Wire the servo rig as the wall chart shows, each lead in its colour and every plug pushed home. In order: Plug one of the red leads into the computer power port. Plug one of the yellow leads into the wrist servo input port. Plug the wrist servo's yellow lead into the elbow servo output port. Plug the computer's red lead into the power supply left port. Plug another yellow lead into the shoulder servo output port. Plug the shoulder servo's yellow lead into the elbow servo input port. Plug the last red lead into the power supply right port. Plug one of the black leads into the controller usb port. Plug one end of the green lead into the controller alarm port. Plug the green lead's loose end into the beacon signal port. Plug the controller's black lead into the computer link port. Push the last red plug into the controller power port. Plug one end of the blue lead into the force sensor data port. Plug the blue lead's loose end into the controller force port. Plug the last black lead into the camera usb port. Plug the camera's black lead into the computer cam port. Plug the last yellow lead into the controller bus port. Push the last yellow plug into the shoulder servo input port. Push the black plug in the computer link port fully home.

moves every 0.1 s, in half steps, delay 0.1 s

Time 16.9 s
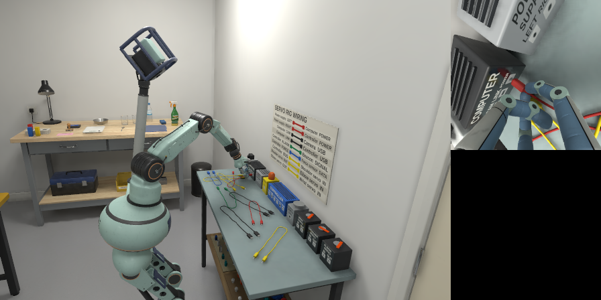C518 R543689686549586513416551479015t500528601i508503644m492504644e469586620

R514500509
R512502505
R512504501
R512502498
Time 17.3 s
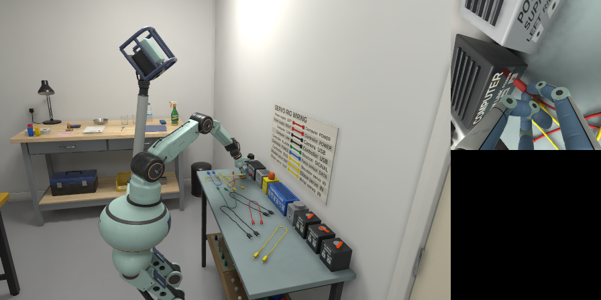C518 R543688687549586513416551479016t500528601i509506644m492505644e470587621

R514498497
R513496500
R511496503
R513498507t500500501
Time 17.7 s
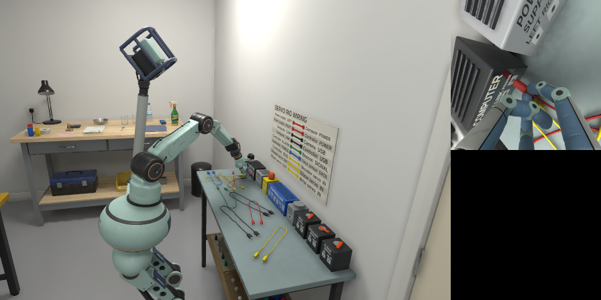C518 R544688687549586513416551479017t500528601i508506644m492507644e470587621

R513500507
R509504504t500500502
R510506502t500500501
R511504499
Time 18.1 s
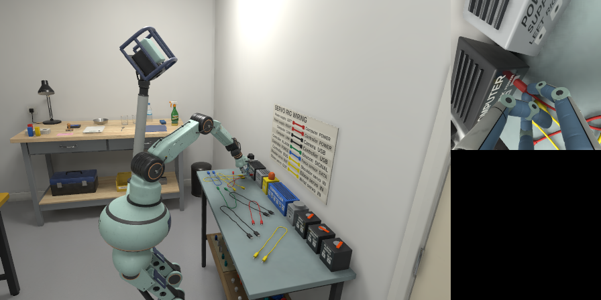C518 R544688687549586513416551479017t500528602i509506644m492506644e470587621

R512502498t500500498
R513500500
R514498502
R513500504
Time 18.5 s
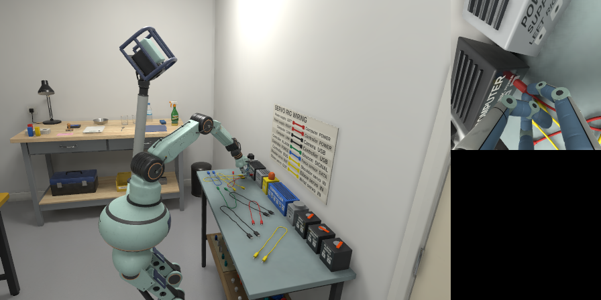C518 R545688687549586513416551479017t500528601i508506644m491507644e470587621

R512502505
hold
R514504502
hold
hold
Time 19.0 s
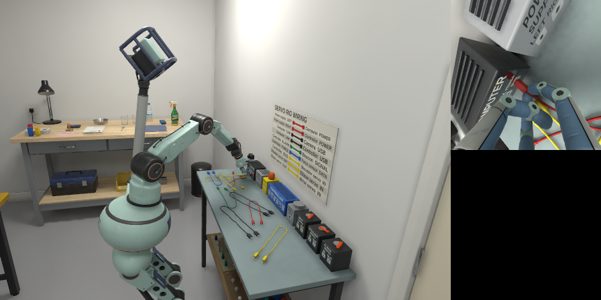C518 R545688687549586513416551479018t500528601i508507644m491508644e470588621

hold
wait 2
R510502502
R504504500
R499504498
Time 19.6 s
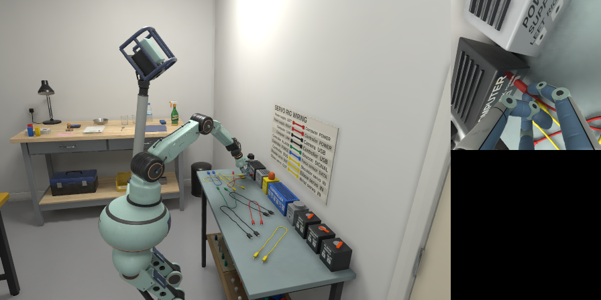C518 R545688687549586513416551479018t500528601i508507644m491507644e470588621

R496504497
R496502497
R496500497
R496500497
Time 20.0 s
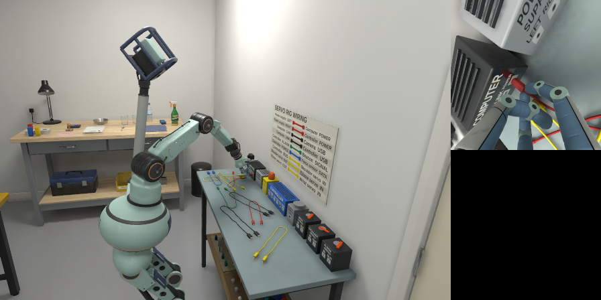C518 R544689687549586513417551479015t500528601i508502643m491502644e470586621

R496500497
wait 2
Ri491499496m512499494
Ri508505499m492505499
hold
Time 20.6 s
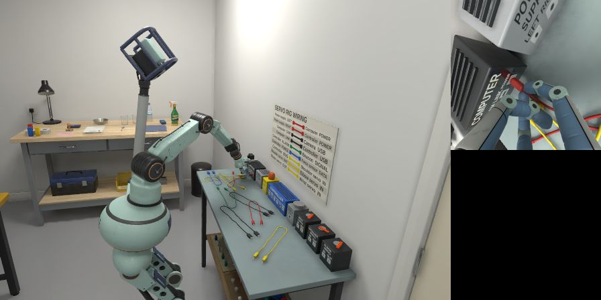C518 R543689687549586513417551479014t500528601i508500643m491501643e469586621

Rt500500501i508506499m492505499
Ri507506502m493505501
Rt500500502i502504504m499503503
Rt500500501i499502503m502502503
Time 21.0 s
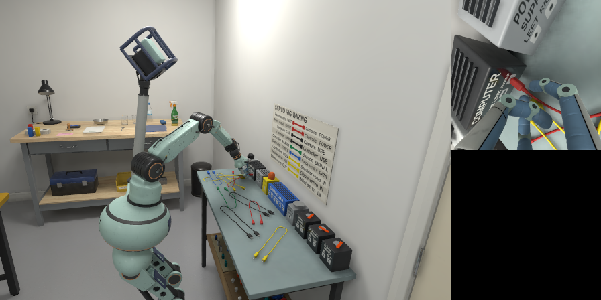C518 R543689687549586513417551479027t500528601i516507642m482506642e469586621

Ri498500502m503501503
Rt500500498i498500501
hold
hold
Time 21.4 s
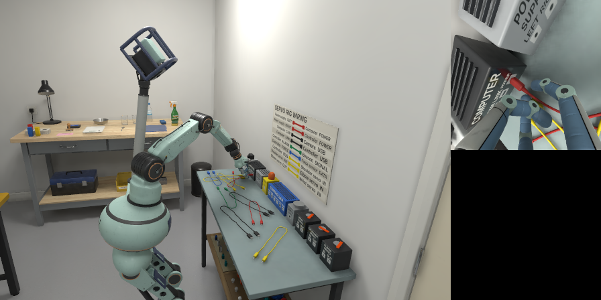C518 R543689687549586513417551479027t500528601i516509646m484509646e469586621

R484480499m501500500
R468464503499502498500
R452478521498506496500t500500501
R441502542500508496500t500500502
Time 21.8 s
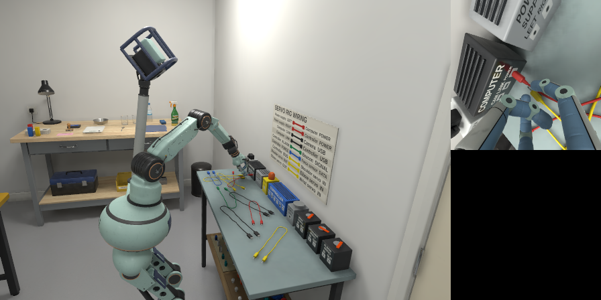C518 R538684688551585512417552480027t500528601i515509646m485509646e467582620

R442514549501510493500
R447516546500510491500
R457516538501506493500
R465514532502504495500
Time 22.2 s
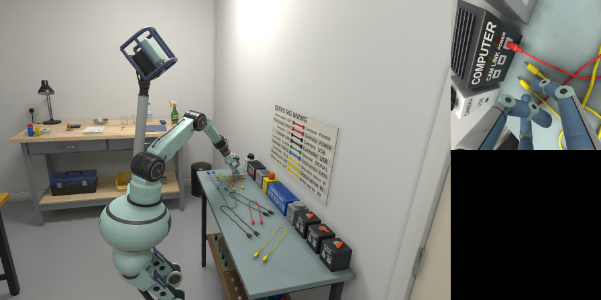C518 R526687697556582509419557486026t500528602i515509646m485509646e460585627

R474510523502504495500
R482506516502504495500
R491502509
hold
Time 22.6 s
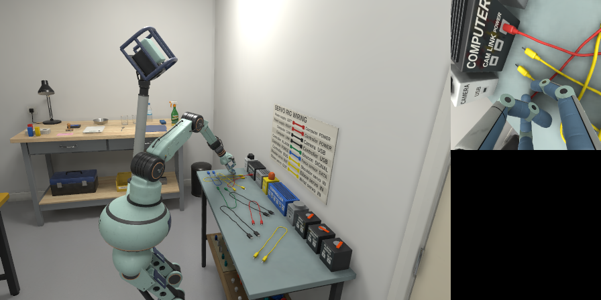C518 R521688702559580508421560489026t500528603i515509646m485509646e456588631

hold
hold
R519498492498498505500
R538498487497496508500
R538508487497498508500
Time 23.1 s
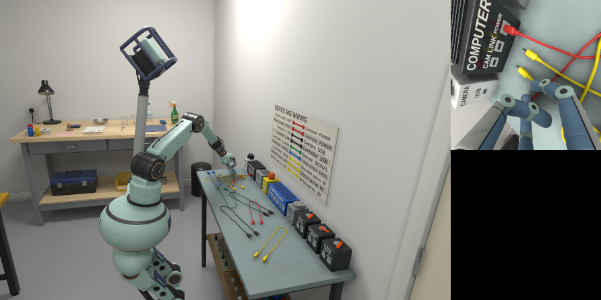C518 R524688701557582508419558487026t500528602i515509646m485509646e457588631

R528518490497498506500
R516522496
R504520500
R500512500
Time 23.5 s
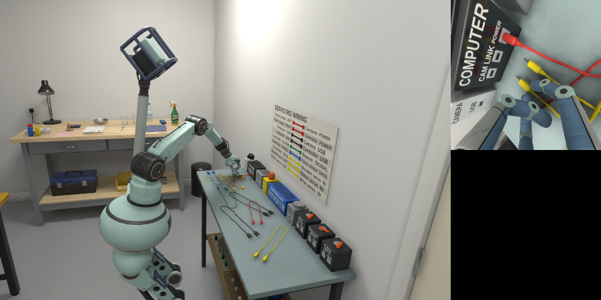C518 R529692699554584507417554485026t500528603i515509646m485509646e461592630

hold
hold
hold
R498500501
R498504501
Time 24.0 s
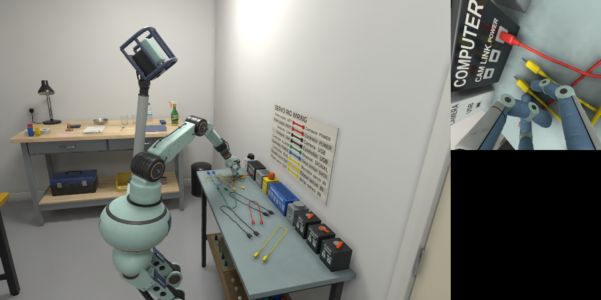C518 R529693699554584507418555485026t500528603i515509646m485509646e461593630

R500506500
R502506499
R500506500
R500508500
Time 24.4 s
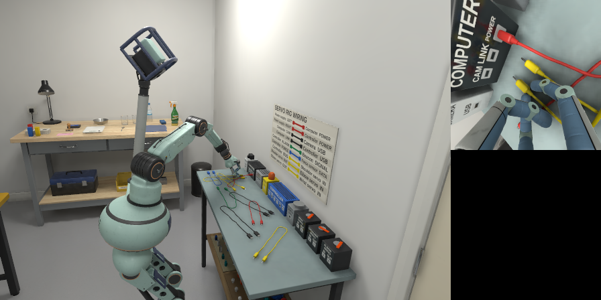C518 R529694699554584507418555485026t500528602i515509646m485508646e461593631

R500508500i499500501m500501501
Ri499501502m499502502
Ri499503502m499504503
Ri500505502m498506503
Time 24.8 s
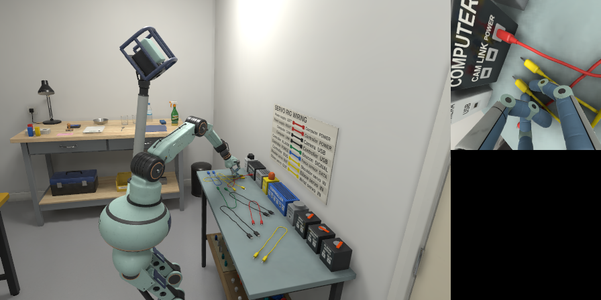C518 R529694699554584508418555485024t500528603i514507647m486507646e461594631

Ri500507502m497507503
Ri501508501m496508503
Ri491496498m509495498
Ri483490490m517490490
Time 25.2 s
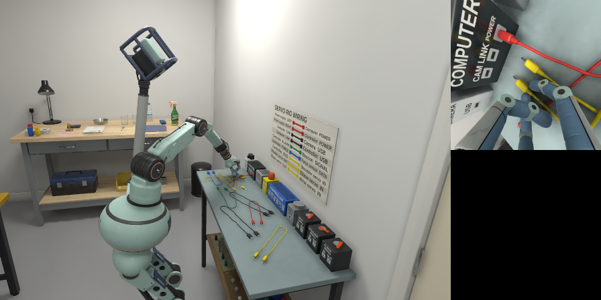C518 R529694700554584508418555485025t500528602i514508647m486508647e461593631

hold
Ri489496493m511497493
Ri491500496m510500495
hold
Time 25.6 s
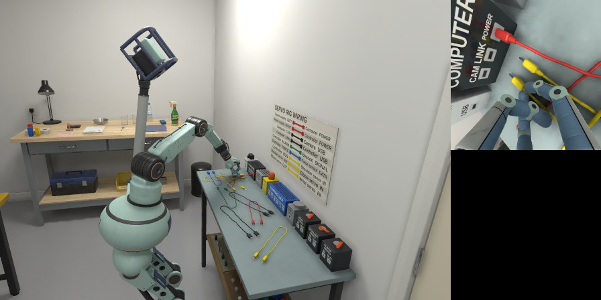C518 R529695699554584507418555485015t500528603i509501644m491501644e461594631

hold
hold
hold
hold
Rt500500498i484494489m516495489
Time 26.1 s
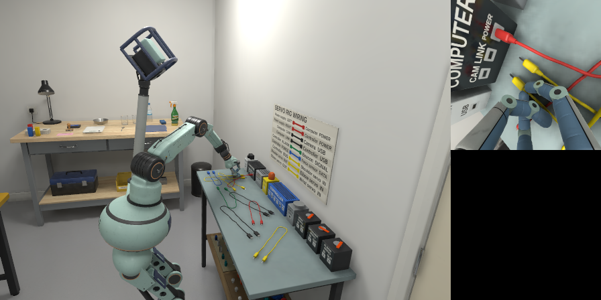C518 R529695699554584507418555485015t500528602i509502644m491501644e461594631

Rt500500499m517494489
hold
Rt500500501i485498491m516498490
Rm515499491
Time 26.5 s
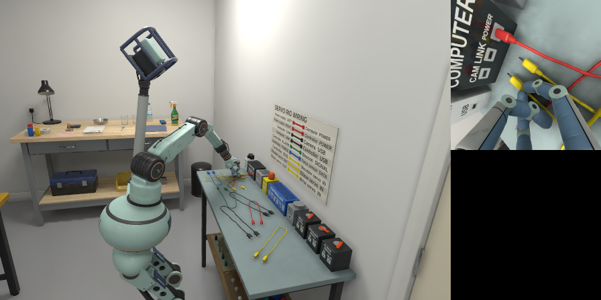C518 R529695699554584507418555485015t500528601i509498643m492498642e461594631

hold
Ri485499492
hold
hold
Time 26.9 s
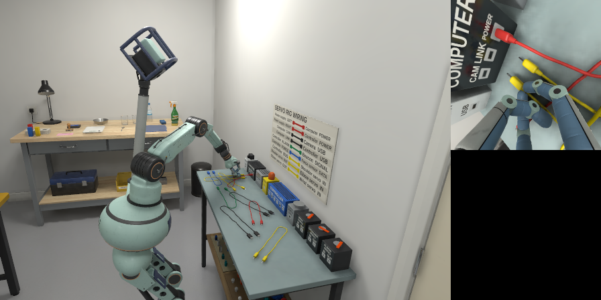C518 R529695699554584507418555485014t500528602i509499642m492498642e461594631

hold
R500496500
R494480497501506502500
R489464492499514503500
R486466491497518504500
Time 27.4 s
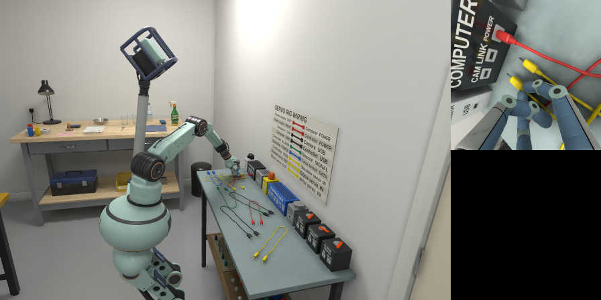C518 R529693699554584507417554487014t500528602i509499642m492498642e461593631

R485478490498520505500
R486486487498522505500
R488488486500522504500
R490490485499522503500
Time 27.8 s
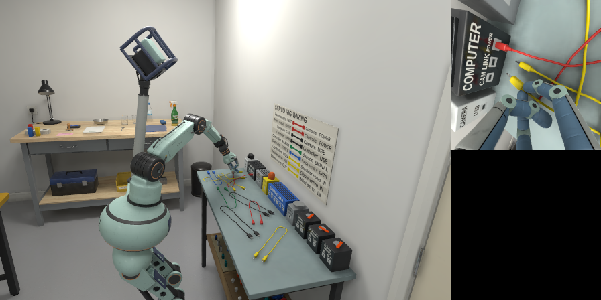C518 R525688696551586498414551499014t500528602i509499642m492498642e459590631

R491492482499522503500
R492494481499522503500
R494496480498522501500
R496498479498522501500
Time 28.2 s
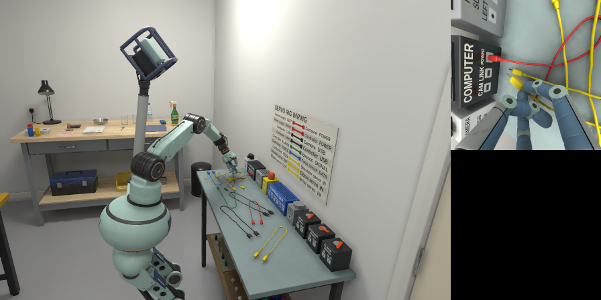C518 R523686692549587489414550514014t500528602i509499642m492498642e459590631

R496498479500522500500
R493498479500522500500
R493498479500522500500
R494500480500522500500
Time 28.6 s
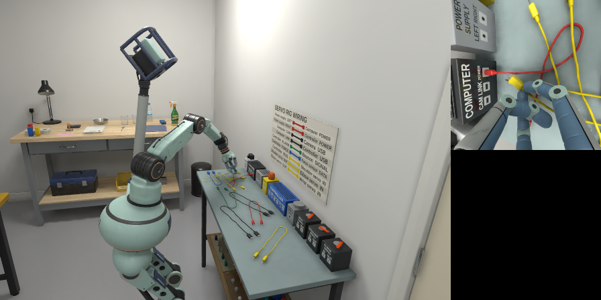C518 R522685688546587481418550528015t500528602i509499642m492498642e459590631

R494500480500522500500
R493502479498522501500
R492502481498522501500
R492504481500522500500
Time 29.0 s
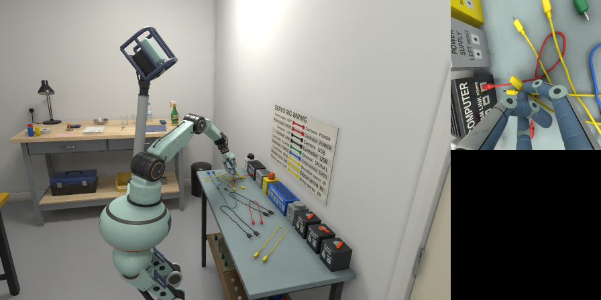C518 R520685683542587474424550541014t500528602i509499642m492498642e459590631

R492506480500522500500
R492506480498522501500
R492506481498522501500
R492506481500522500500
